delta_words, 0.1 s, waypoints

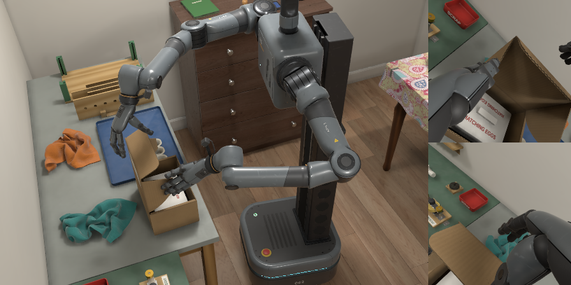R -329 1118 1215, 33 94 -11, -77 20 -60, 96, tips 17 -13 121, 29 106 123, 6 107 124, -18 107 121. L -191 1203 1194, -54 30 78, 59 -52 61, 28, tips 58 -103 74, 33 -143 96, 6 -153 101, -22 -142 100. Base. Camera 1456, -4 68 73, 100 6 0

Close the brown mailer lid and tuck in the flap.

R left 1 down 1 near 1 tipaway 0 close 12t500512502i499486501m500491500r501491500 L away 1 tipaway 0 close 1t500500500i500501502m500500500r500497496 B500500499
